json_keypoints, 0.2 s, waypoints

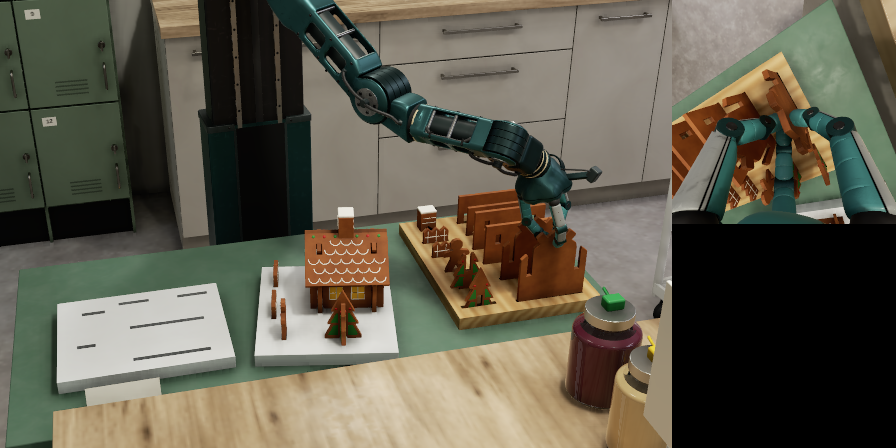R 504 411 152, 7 25 -96, 44 -87 -20, 4, tips 0 -8 150, 13 8 152, -6 4 152. Base. Camera 1893 -441 1030, -84 26 -47, 30 95 -1
{"arm": {"points": [495.7, 380.8, 267.7, 498.7, 421.8, 154.3, 509.2, 401.0, 149.6], "thumb": [0.0, -8.0, 149.6], "index": [13.4, 7.7, 152.2], "middle": [-6.2, 3.6, 151.8]}, "base": [0.0, 0.0, 0.000]}

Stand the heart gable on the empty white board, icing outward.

{"arm": {"points": [496.0, 381.1, 282.4, 499.7, 420.4, 168.7, 508.5, 402.9, 164.7], "thumb": [0.0, -1.5, 146.1], "index": [-3.8, -1.8, 141.8], "middle": [9.2, -5.3, 141.3]}}
